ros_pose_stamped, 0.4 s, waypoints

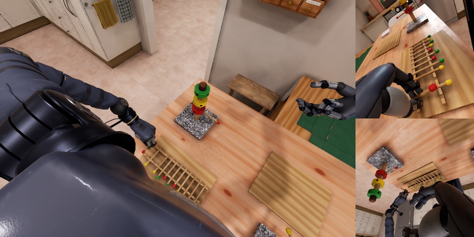R 563 -80 417, -29 96 0, -29 -9 -95, 42, tips 15 18 125, 24 76 126, 7 75 125, -9 40 66, -21 39 59. L 229 314 78, -8 -18 -98, -13 98 -17, 3, tips 15 -38 125, 24 -56 125, 6 -56 126, -10 -43 56, -22 -41 51. Base. Head 38 59. Camera 103 42 762, 41 32 -86, 61 -79 0
right_pose: {position: {x: 0.5632, y: -0.0799, z: 0.4168}, orientation: {x: -0.708, y: 0.006, z: 0.212, w: 0.673}}
right_gripper: {position: 0.0420}
right_thumb: {thumb_x: 0.0146, thumb_y: 0.0184, thumb_z: 0.1246}
right_index: {index_x: 0.0241, index_y: 0.0756, index_z: 0.1257}
right_middle: {middle_x: 0.0067, middle_y: 0.0753, middle_z: 0.1254}
right_ring: {ring_x: -0.0095, ring_y: 0.0397, ring_z: 0.0663}
right_little: {little_x: -0.0213, little_y: 0.0393, little_z: 0.0593}
left_pose: {position: {x: 0.2292, y: 0.3143, z: 0.0779}, orientation: {x: 0.062, y: -0.993, z: 0.089, w: 0.048}}
left_gripper: {position: 0.0030}
left_thumb: {thumb_x: 0.0148, thumb_y: -0.0380, thumb_z: 0.1249}
left_index: {index_x: 0.0243, index_y: -0.0562, index_z: 0.1254}
left_middle: {middle_x: 0.0063, middle_y: -0.0559, middle_z: 0.1261}
left_ring: {ring_x: -0.0100, ring_y: -0.0429, ring_z: 0.0558}
left_little: {little_x: -0.0218, little_y: -0.0414, little_z: 0.0513}
base: {forward: 0.0000, left: 0.0000, turn_left: 0.000}
head: {pan: 0.660, tilt: 1.030}

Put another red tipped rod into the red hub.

right_pose: {position: {x: 0.5636, y: -0.0798, z: 0.4166}, orientation: {x: -0.708, y: 0.007, z: 0.212, w: 0.673}}
right_thumb: {thumb_x: 0.0148, thumb_y: 0.0178, thumb_z: 0.1241}
right_index: {index_x: 0.0240, index_y: 0.0761, index_z: 0.1256}
right_ring: {ring_x: -0.0095, ring_y: 0.0397, ring_z: 0.0664}
right_little: {little_x: -0.0212, little_y: 0.0394, little_z: 0.0593}
left_pose: {position: {x: 0.3132, y: 0.3497, z: 0.1029}, orientation: {x: 0.246, y: -0.953, z: 0.067, w: 0.162}}
left_gripper: {position: 0.0000}
left_thumb: {thumb_x: 0.0158, thumb_y: -0.0499, thumb_z: 0.1211}
left_index: {index_x: 0.0230, index_y: -0.0506, index_z: 0.1235}
left_middle: {middle_x: 0.0058, middle_y: -0.0492, middle_z: 0.1233}
left_ring: {ring_x: -0.0101, ring_y: -0.0432, ring_z: 0.0556}
left_little: {little_x: -0.0214, little_y: -0.0413, little_z: 0.0513}
